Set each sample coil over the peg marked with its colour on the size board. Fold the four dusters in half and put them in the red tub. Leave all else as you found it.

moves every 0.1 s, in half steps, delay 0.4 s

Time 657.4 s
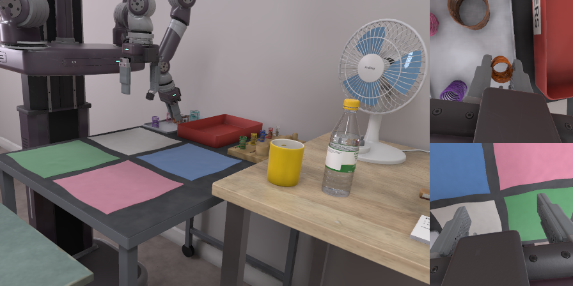C517 R450544512500600500437500422094e411429516 L465588624528594519557500418027e466470624

L596490517500514500500
L596496512500516500500
L596496508502516499500
L596496503501514497500
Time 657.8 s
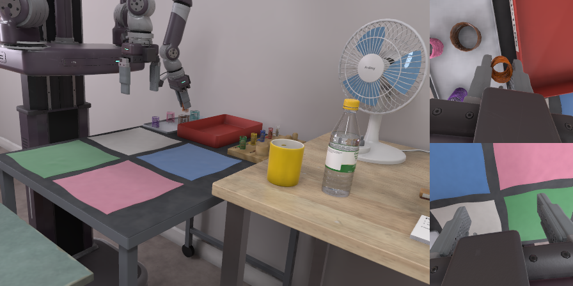C517 R450544512500600500437500422094e412429517 L476577627529594518552500415027e464454620

L595496497499514498500
L595496492499514498500
L593496489499514498500
L593496484500514500500
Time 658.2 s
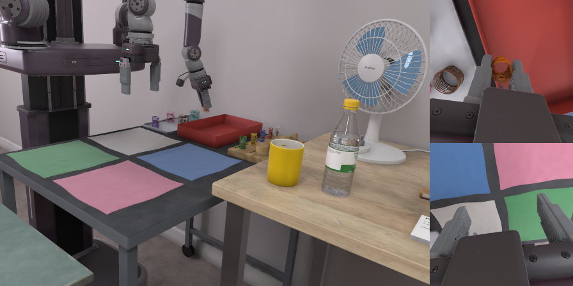C517 R450544512500600500437500422094e411429517 L498576630531594515542501409027e471453617

L593496480500514500500
L592496474499512498500
L588496469501512497500
L582496467501512497500
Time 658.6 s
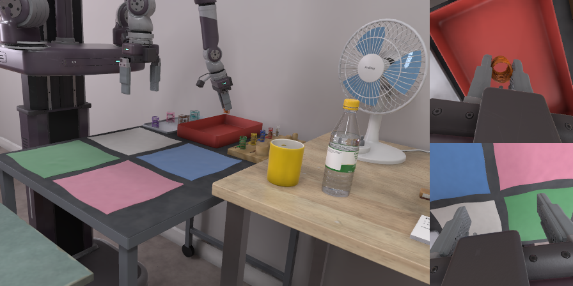C517 R450544512500600500437500422094e411429517 L519576628532594511532500405027e478456615

L582496463501512497500
L585496459499512498500
L585498455500512500500
L583498451500512500500
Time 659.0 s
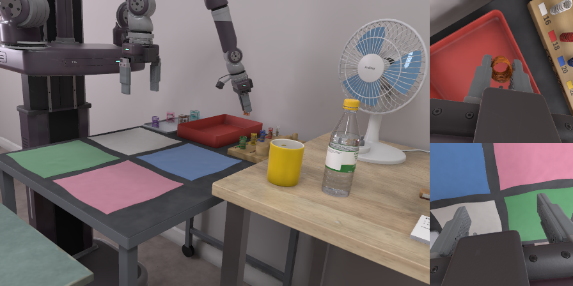C517 R450544512500600500437500422094e411429516 L540576623533594508522500403027e486461611

L580496450499512498500
L579496447498512496500
L575498444501512497500
L570502447501512497500
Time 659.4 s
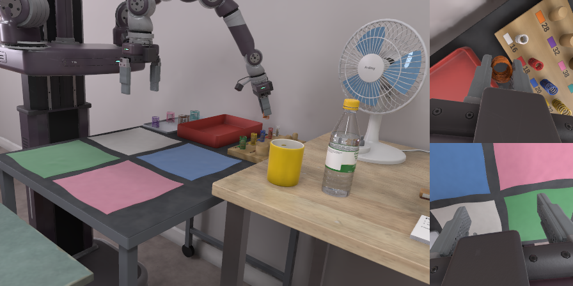C517 R450544512500600500437500422094e411429516 L559576614533594505513501401027e493468606

L554510457499510498500
L539518467499506498500
L521522483
L504522494
